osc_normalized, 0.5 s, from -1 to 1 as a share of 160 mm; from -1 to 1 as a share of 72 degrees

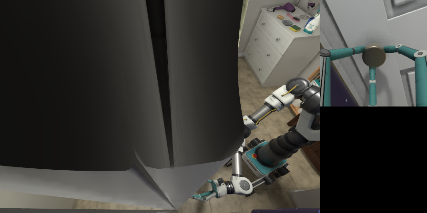R 868 -44 122, 94 -35 0, -23 -63 -74, 44, tips 0 -26 198, 23 17 199, -27 12 199. Base. Camera 949 4 998, -18 -56 -81, -90 42 -9

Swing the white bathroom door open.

[-0.689, 0.136, -0.005, 0.202, -0.054, 0.120, 0.67, 0.000, 0.000, 0.000, 0.000, 0.000, 0.000, 0.000, 0.000, 0.000, 0.000, 0.000, 0.000]
